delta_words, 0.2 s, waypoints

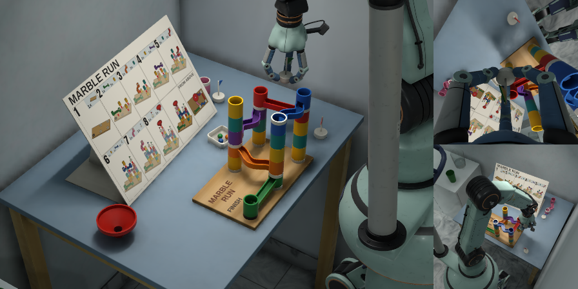R 160 998 1437, 0 100 0, -24 0 -97, 28, tips 0 -22 144, 19 11 144, -19 11 144. Base. Camera 1202, -1 65 76, 100 1 0

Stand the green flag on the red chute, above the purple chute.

R left 35 up 17 near 18 ccw 17 close 14t500525487i469481477m531483478 B500500500
